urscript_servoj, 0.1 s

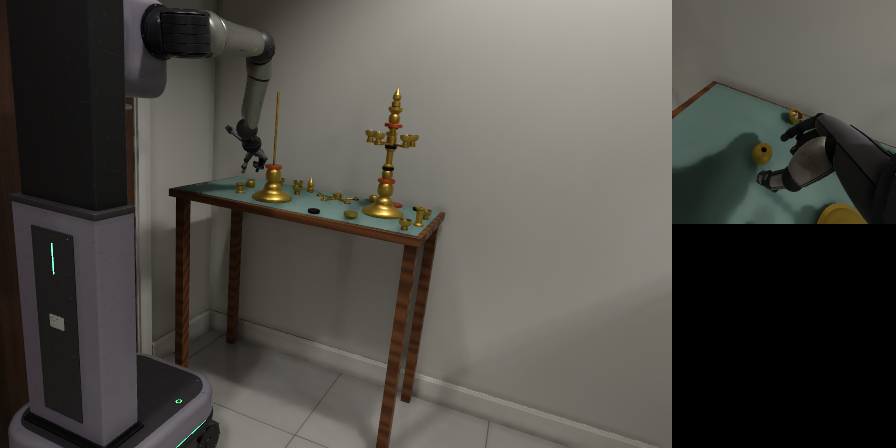R joints 99 5 25 80 22 25 -9, 597 -11 833, 13 41 -90, 95 -31 0, 33, tips 13 8 104, 13 71 106, 5 37 63, -8 34 56. Torso joints 840. Base. Camera -802 -899 1089, 90 35 -25, 38 -92 10
servoj([1.7222, 0.0919, 0.4279, 1.3984, 0.3898, 0.4425, -0.1495])
rq_move(150)
set_thumb([0.013, 0.008, 0.104])
set_index([0.013, 0.071, 0.106])
set_middle([0.005, 0.037, 0.063])
set_ring([-0.008, 0.034, 0.056])
set_torso([0.840])
set_base([0.000, 0.000, 0.0000])

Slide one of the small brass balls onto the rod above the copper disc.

servoj([1.5497, 0.0706, 0.4597, 1.1183, 0.2615, 0.2746, -0.1781])
set_thumb([0.013, 0.007, 0.104])
set_middle([0.005, 0.036, 0.063])
set_base([0.000, 0.000, -0.0001])
